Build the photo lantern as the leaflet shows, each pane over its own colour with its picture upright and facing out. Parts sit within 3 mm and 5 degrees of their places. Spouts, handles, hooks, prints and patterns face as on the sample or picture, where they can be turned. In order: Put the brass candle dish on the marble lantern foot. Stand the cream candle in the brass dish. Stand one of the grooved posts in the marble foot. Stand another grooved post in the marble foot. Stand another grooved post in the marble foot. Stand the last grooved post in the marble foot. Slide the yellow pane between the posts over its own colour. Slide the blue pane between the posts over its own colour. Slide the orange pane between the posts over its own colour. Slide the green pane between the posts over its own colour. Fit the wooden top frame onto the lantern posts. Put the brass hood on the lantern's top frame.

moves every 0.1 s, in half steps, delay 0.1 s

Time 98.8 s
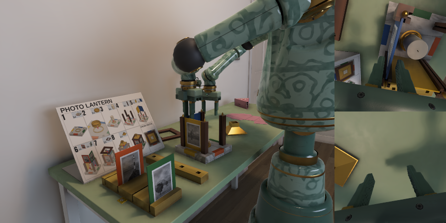C513 R557581564500600500420500560062e612483583 L518564485498600499565501424022e514499414

L469446461
L451466437500496500500
L439490420
L434504415500496498500e497504418
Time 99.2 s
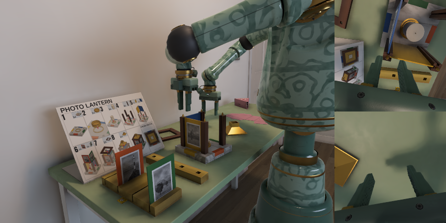C513 R557581564500600500420500560062e612483583 L511553477498600500566501425030e509492405

L432508417500496498500
L432508417500496500500
L432506417
L434506415498496500500
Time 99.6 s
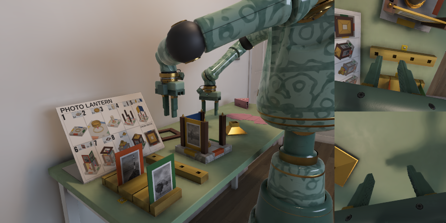C513 R557581564500600500420500560062e612483583 L497555458499600500569501427030e510492387

L434506415
L432506417500496500500
L432508417
L432508415500496500500
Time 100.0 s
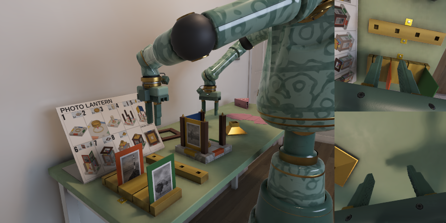C513 R557581564500600500420500560062e612483583 L482556439500600500570500429030e512491374

L434506415
L437506421500498502500
L441506426500496502500
L455504443
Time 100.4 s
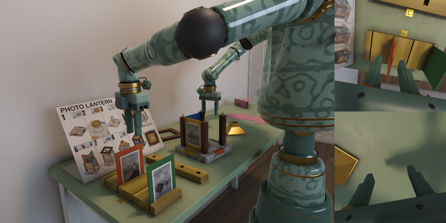C513 R557581564500600500420500560062e612483583 L468558420500600500572500430030e515490367

L470502463
L486500483
hold
hold
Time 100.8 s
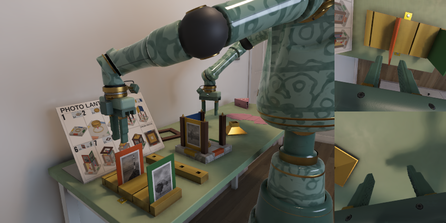C513 R557581564500600500420500560062e612483583 L461559411500600500573500431030e515490365

hold
hold
L502524500
L504548500500498498500
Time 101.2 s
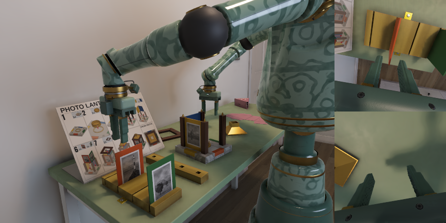C513 R557581564500600500420500560062e612483583 L461559411499600500573501431030e515490365

L504552500
L502544500
L502530500
L502516500
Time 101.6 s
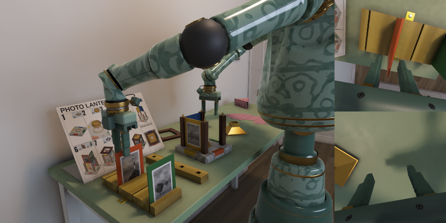C513 R557581564500600500420500560062e612483583 L461570411501600500573499432030e516495368

L500506500
L500502500
hold
L502498500500500502470
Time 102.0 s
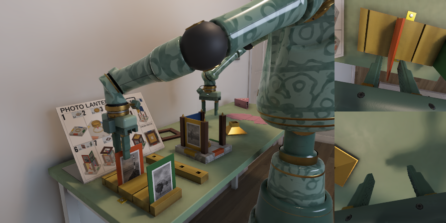C513 R557581564500600500420500560062e612483583 L461571411500600500573500432030e516496369

hold
hold
hold
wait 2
L500476500
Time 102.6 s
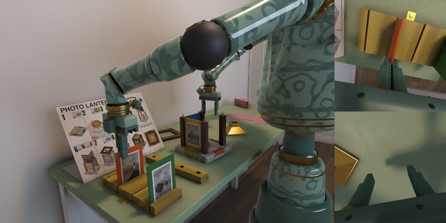C513 R557581564500600500420500560062e612483583 L461571411500600500573500432002e516496368

L500450500
L500424500
L500408500
L500398500
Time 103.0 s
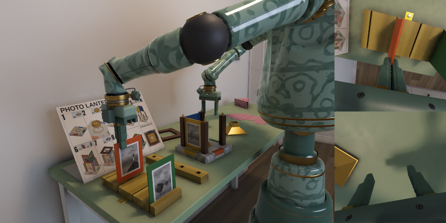C513 R557581564500600500420500560062e612483583 L461562411499600500573500432002e516492366

L502394500500500498500
L504396502
L511402505
L537428524500502498500
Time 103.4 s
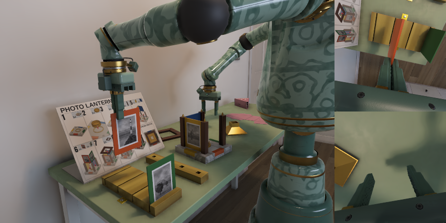C513 R557581564500600500420500560062e612483583 L461539411500600500573500432002e515482362

L565460543500504498500
L583482553500504500500
L589492556e498488500
L589498558500504498500
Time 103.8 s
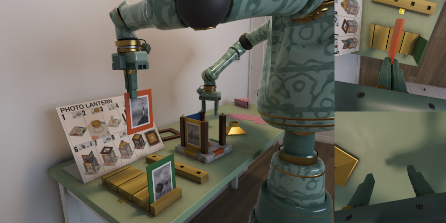C513 R557581564500600500420500560062e612483583 L473528420499600500572501430002e515478360

L589498558
L589498560500504498500
L589498560502504498500
L591498558502504498500
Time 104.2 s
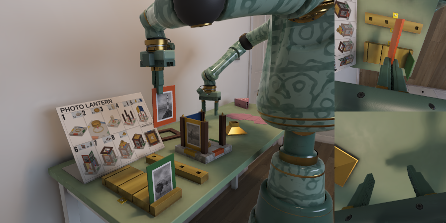C513 R557581564500600500420500560062e612483583 L492528433499600499570500429002e513476364

L591498558500504498500
L589498558500504498500
L589498558
L587496558502504498500
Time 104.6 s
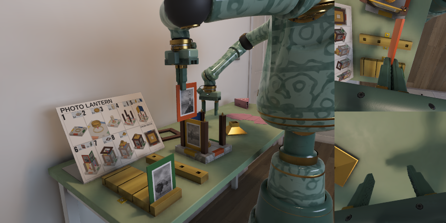C513 R557581564500600500420500560062e612483583 L511528446500600499568500427002e509475374

L587496556
L583498553500504500500
L574500548500504500500
L548510531
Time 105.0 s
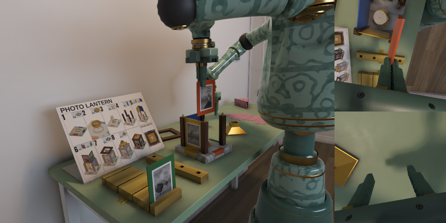C513 R557581564500600500420500560062e612483583 L530527459499600500566500425002e505473392

L522518514
L506514501
hold
hold
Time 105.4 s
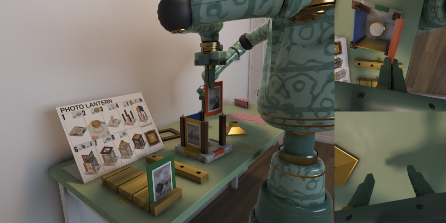C513 R557581564500600500420500560062e612483583 L536530464500600500565500424002e505475399

hold
L502500500
L500504502500502500500
L500508502
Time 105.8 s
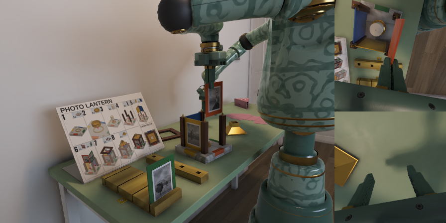C513 R557581564500600500420500560062e612483583 L536530464500600500565500424002e505475399

L500510500e502518498
L500510500
L500508500
L500508500
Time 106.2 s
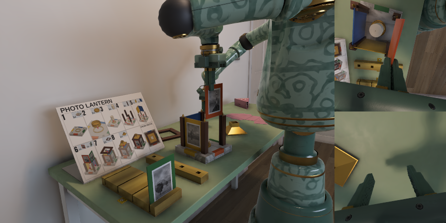C513 R557581564500600500420500560062e612483583 L536533464500600500565500424002e506478399

L500508500
L502508500
L502510498
hold
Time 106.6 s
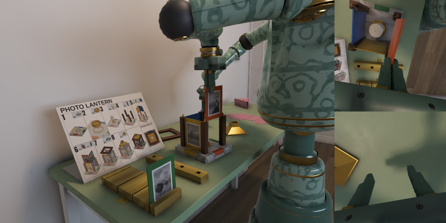C513 R557581564500600500420500560062e612483583 L536535464500600500565500424002e506479399

L500502500
hold
hold
hold
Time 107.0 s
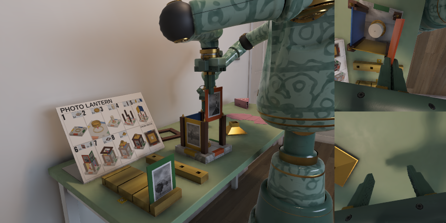C513 R557581564500600500420500560062e612483583 L536536464500600500565500424002e506480399

L502518500
L502540500
L500552500
L500556500502500500500
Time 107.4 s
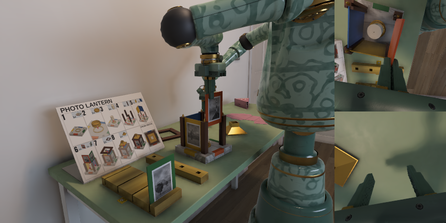C513 R557581564500600500420500560062e612483583 L536542464500600499565500424002e506483399

L502558500
L502558500
L502558500
L502556500
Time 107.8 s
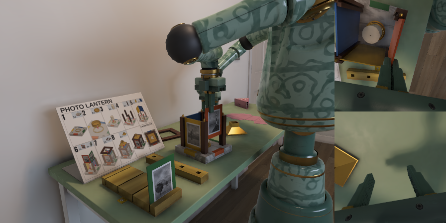C513 R557581564500600500420500560062e612483583 L536555464500600500565500424002e509493397

L500546500e517538492
L500536500
L502524500
L502516500
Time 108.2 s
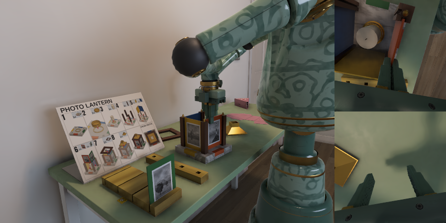C513 R557581564500600500420500560062e612483583 L536565464500600500565500424002e513501396

hold
hold
hold
L502498500500500498520
hold
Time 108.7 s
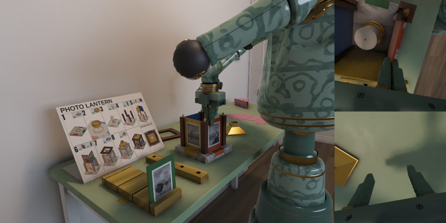C513 R557581564500600500420500560062e612483583 L536566464499600500565500424002e513502396

hold
hold
L500496500
L500476500
L498454496500500500508
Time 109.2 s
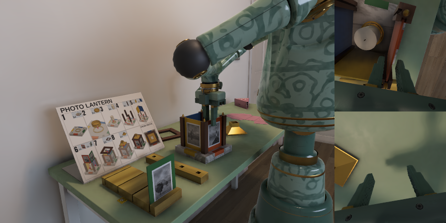C513 R557581564500600500420500560062e612483583 L536566464500600500564500424022e513502396

L488442481500498500500
L476442463
L459466438500496500500
L447490420500496500500
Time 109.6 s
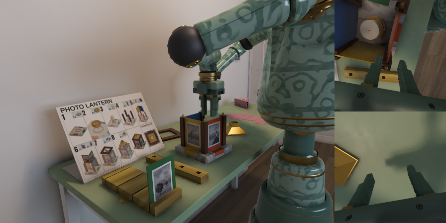C513 R557581564500600500420500560062e612483583 L533554460500600500565500424030e510494392

L442504412500496500500
L442508412500496500500
L440508412498496500500
L440508412
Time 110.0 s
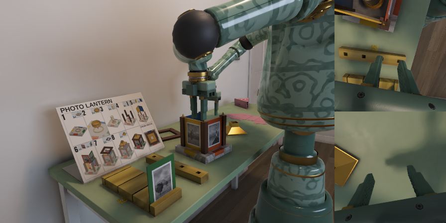C513 R557581564500600500420500560062e612483583 L521554441500600501568500426030e514490370

L440508412500496502500
L440508412500496502500
L440506412498496500500
L442506414
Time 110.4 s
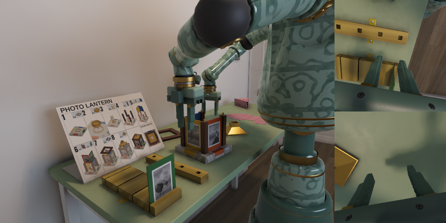C513 R557581564500600500420500560062e612483583 L508556421500600500570500428030e522485352

L442508414500496500500
L442508414
L442506418500498502500
L447506424500496502500
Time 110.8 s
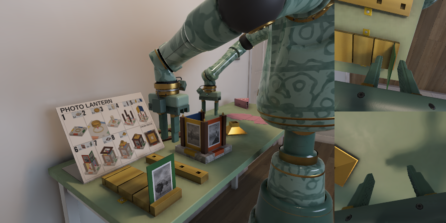C513 R557581564500600500420500560062e612483583 L496557402501600500572500430030e530481342

L461504440
L473502461
L488500483
L498500496498500500500
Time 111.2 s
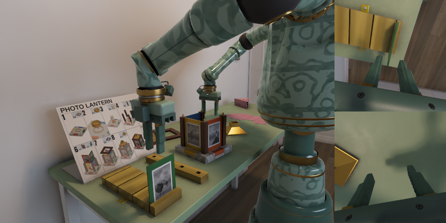C513 R557581564500600500420500560062e612483583 L487558388500600501573500431030e533479338

hold
hold
hold
hold
L500524500
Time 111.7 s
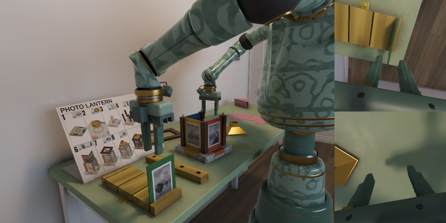C513 R557581564500600500420500560062e612483583 L486559388500600500573500431030e533479338

L500548502
L500552502500498500500
L500544500
L502528500
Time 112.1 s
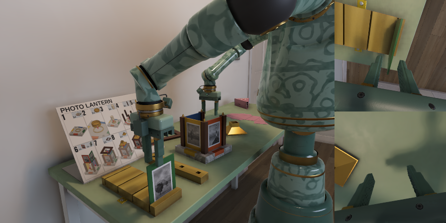C513 R557581564500600500420500560062e612483583 L486568388500600500573500432030e532482340

L502516500
hold
L500502500
L500500500500500500470
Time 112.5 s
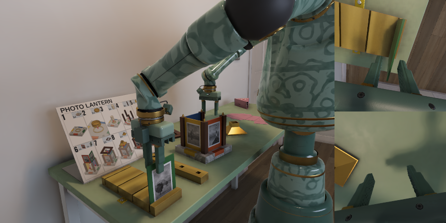C513 R557581564500600500420500560062e612483583 L486571388500600500573500432030e531484341

hold
hold
hold
hold
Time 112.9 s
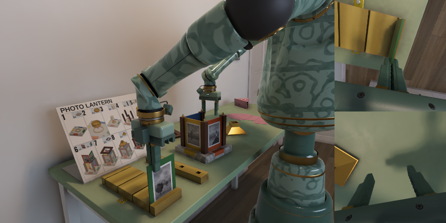C513 R557581564500600500420500560062e612483583 L487571388501600499573499432002e531484341

hold
L498476502
L498450500
L498424500
